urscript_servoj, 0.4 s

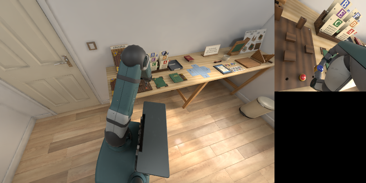R joints 104 33 114 -4 0, -62 -543 93, 0 0 -100, -24 -97 0, 6, tips 18 32 106, 18 61 108, 6 45 63. Torso joints 679. Base. Head -82 52. Camera -50 99 774, 9 -61 -79, -99 -14 0
servoj([1.8182, 0.5787, 1.9819, -0.0655, -0.0039])
rq_move(238)
set_thumb([0.018, 0.032, 0.106])
set_index([0.018, 0.061, 0.108])
set_middle([0.006, 0.045, 0.063])
set_torso([0.679])
set_base([0.000, 0.000, 0.0000])
set_head([-1.4302, 0.9065])

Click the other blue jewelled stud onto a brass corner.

servoj([1.6470, 0.4815, 2.1671, -0.1472, -0.0027])
rq_move(255)
set_thumb([0.019, 0.040, 0.102])
set_index([0.020, 0.050, 0.103])
set_head([-1.4276, 0.9055])
